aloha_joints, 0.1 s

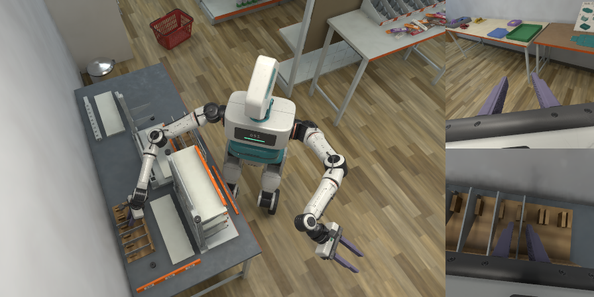R joints 66 56 -80 61 -120 62 63, 584 -570 49, 27 -33 -91, -77 -64 0, 28. L joints 120 25 -119 54 -122 100 90, 640 482 483, 21 86 -47, 97 -24 0, 54. Torso joints 329. Base. Camera 1040 83 1709, -52 -14 -84, -25 97 -1
[2.096, 0.444, -2.074, 0.935, -2.133, 1.745, 1.569, 0.42, 1.158, 0.985, -1.391, 1.070, -2.093, 1.088, 1.107, 0.22, 0.329, 0.000, 0.000, 0.000]

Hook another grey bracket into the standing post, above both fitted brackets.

[2.096, 0.444, -2.074, 0.935, -2.133, 1.745, 1.568, 0.42, 1.159, 0.984, -1.391, 1.069, -2.093, 1.089, 1.107, 0.00, 0.329, 0.000, 0.000, 0.000]
